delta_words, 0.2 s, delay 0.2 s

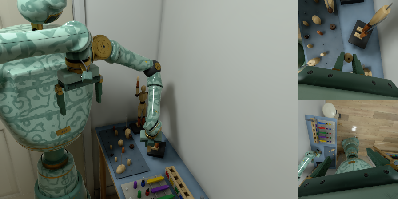R -176 435 671, 0 100 0, -74 1 -67, 110. L 71 940 1086, -1 93 38, 100 0 2, 24. Base. Camera 1080, 4 51 86, 100 -7 0

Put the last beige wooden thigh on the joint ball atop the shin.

R right 0 L right 42 up 71 away 53 cw 7 close 24 B500500500
